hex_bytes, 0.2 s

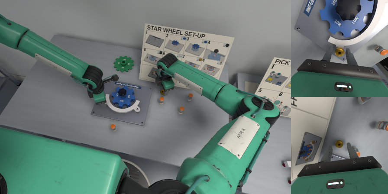R 100 783 469, 1 100 0, 34 0 -94, 50. L -211 774 395, -1 100 0, 30 0 -95, 44. Base. Camera 825, 1 88 47, 100 -1 0

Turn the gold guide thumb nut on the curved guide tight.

8008008008008008008C97ED8097FD8048143F4998800800800
